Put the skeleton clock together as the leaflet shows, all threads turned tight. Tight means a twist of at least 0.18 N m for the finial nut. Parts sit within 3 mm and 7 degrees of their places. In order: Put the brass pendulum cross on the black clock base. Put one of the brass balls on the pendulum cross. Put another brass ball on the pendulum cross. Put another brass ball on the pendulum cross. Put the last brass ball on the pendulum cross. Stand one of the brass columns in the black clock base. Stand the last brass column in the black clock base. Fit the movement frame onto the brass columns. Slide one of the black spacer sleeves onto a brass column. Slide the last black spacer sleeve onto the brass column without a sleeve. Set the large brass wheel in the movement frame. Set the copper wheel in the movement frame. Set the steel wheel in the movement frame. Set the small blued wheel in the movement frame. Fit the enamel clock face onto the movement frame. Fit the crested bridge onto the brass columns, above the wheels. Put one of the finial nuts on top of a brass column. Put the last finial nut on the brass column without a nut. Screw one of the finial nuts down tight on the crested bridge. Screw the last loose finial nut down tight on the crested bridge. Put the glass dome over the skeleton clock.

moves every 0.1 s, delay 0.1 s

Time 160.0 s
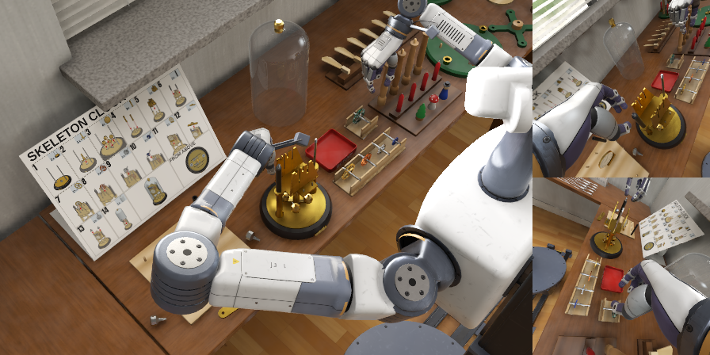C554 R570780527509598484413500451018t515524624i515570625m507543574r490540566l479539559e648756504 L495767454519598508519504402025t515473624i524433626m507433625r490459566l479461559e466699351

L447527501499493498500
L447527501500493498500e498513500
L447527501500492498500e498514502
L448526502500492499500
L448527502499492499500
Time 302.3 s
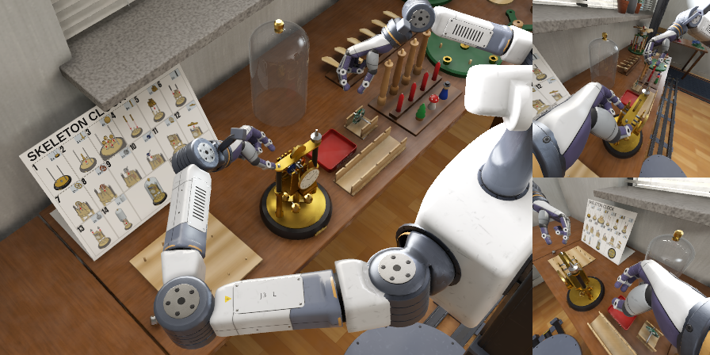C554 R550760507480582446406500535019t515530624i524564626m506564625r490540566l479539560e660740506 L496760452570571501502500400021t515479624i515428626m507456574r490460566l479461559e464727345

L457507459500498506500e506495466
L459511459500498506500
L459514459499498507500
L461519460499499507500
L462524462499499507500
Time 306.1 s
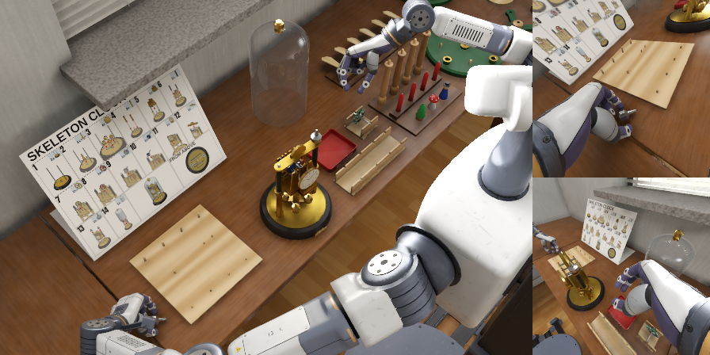C554 R550760506480582446406500535019t515530624i524564626m506564625r490540566l479539560e660740507 L427827384534594504514500401021t515479624i515428626m507456574r490460566l479461559e473742324

Lt500496500i500506500
Lt500499500i500506500
Lt500497499i500505499m500500499r500500499
Lt501491498i501508498m500500497r500500497l500500498
Lt501487497i501510497l501500497
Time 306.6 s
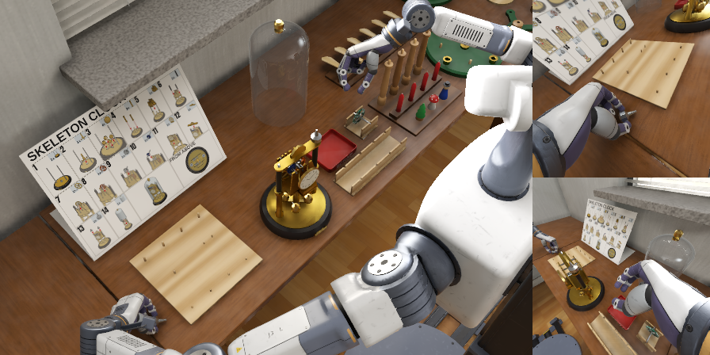C554 R550760506480582446406500535019t515530624i524564626m506564625r490540566l479539560e660740507 L427827384534594504514499401012t515472625i515435626m507456574r490460566l479461559e473742323

Lt501488497m500500497r500500497
L500497500t501487497i502512497m500500497r500500497l501499497
L500492500m500500497r500500497
L500488500m500500497r500500497l500500498
L500486500m500500497r500500497l500500498
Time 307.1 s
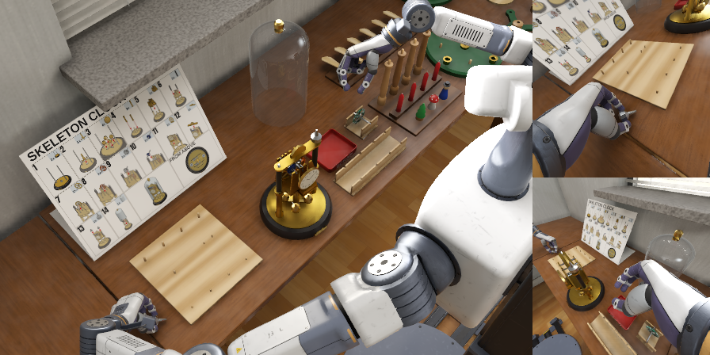C554 R550760507480582446406500535019t515530624i524564626m506564625r490540566l479539560e660740507 L427826384534594504514499401010t515471624i516435626m507456569r490460561l479460555e473741323

L500488500
L500491500m500500497r500499498l500499498
L500495501
Lm500500497r500499498l500499498
hold
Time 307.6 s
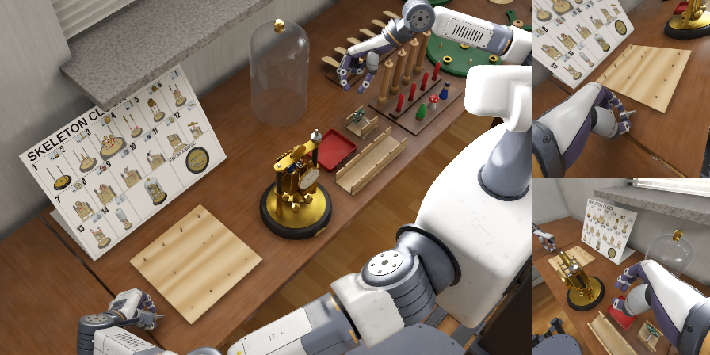C554 R550760506480582446406500535019t515530624i524564626m506564625r490540566l479539560e660740507 L427821384534594504514499401010t515471624i516435626m507456565r490459558l479459552e473739321

hold
Lm500499499r499498499l500499500
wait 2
L507493507501500495500
L515486515502500490500e497496504
L522478523502500485500e495495507
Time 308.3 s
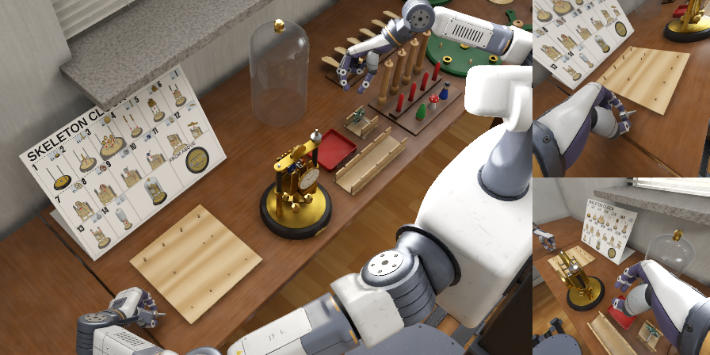C554 R549760506480582446406500535019t515530624i524564626m506564625r490540566l479539560e660740507 L429819386537593505514500401010t515471624i516435626m507455562r490457556l478458551e473739321

L526475527502500482500e496496508
L529473530503500480500e497499508
L530473531503500480500
L530472531503499479500
L530472531503499479500
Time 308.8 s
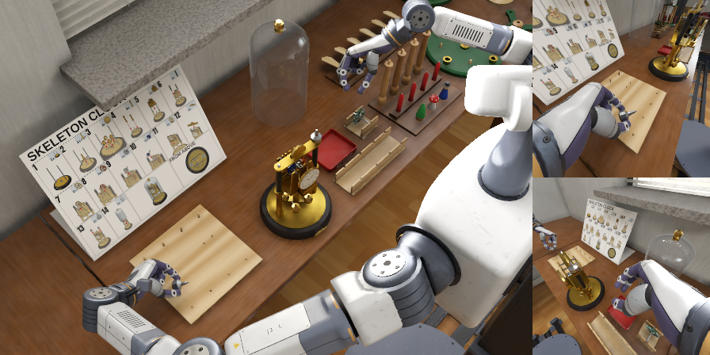C554 R550760506480582446406500535019t515530624i524564626m506564625r490540566l479539560e660740507 L443806400563577508514499401010t515470624i516435626m507455562r490457556l478458551e471737324

L530473531503499479500e501511507
L531474531503500480500e503516506
L531474531504499480500e503518506
L531474531504499480500e505521506
L531474531503499479500e507525507
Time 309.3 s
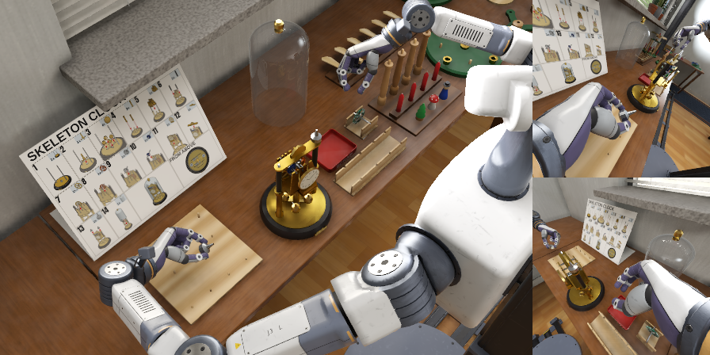C554 R550760506480582446406500535019t515530624i524564626m506564625r490540566l479539560e660740507 L460792415586550513515499401010t515470624i516435626m507455562r490457556l478458551e471742327

L531474531503500479500e509529510
L532474531503500479500e511530510
L532473531503499480500e513532511
L533474531503499480500e516534512
L532474531503499480500e518536515
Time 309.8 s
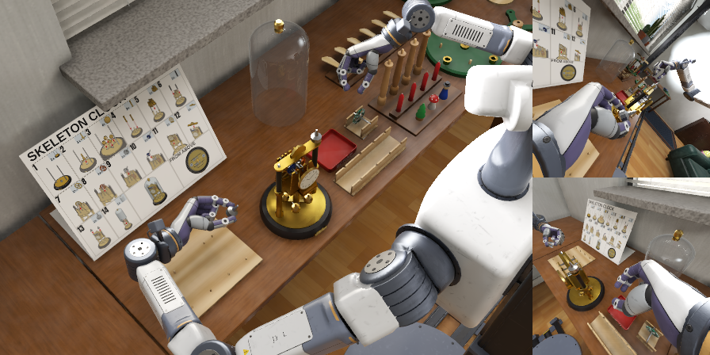C554 R550760507480582446406500535019t515530624i524564626m506564625r490540566l479539560e660740507 L476778430597517515516498401010t515470624i516435626m507455562r490457556l478458551e476756332

L532475532503499479500t503488496i501512496e521537518
L533475532503499479500e520533519
L534477532504499480500e522532521
L533481531503500481500e522529521
L530491529503500483500t501488497e526531523
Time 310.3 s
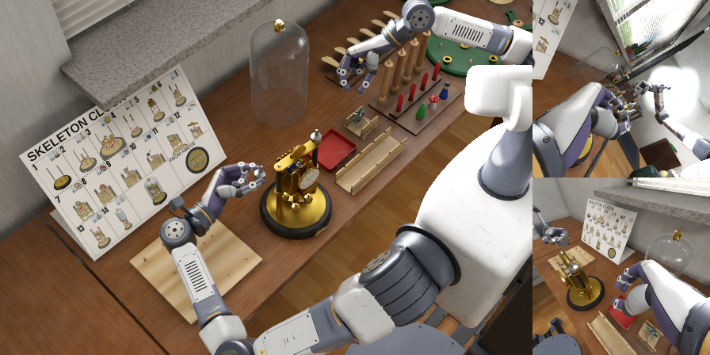C554 R550760506480582446406500535019t515530624i524564626m506564625r490540566l479539560e660740507 L492764446597483516516498401010t516471624i515435625m507455562r490457556l478458551e486772340

L526499525502499486500e526527521
L518507517501499491500
L509509509
L503509503500500498500
L500506500
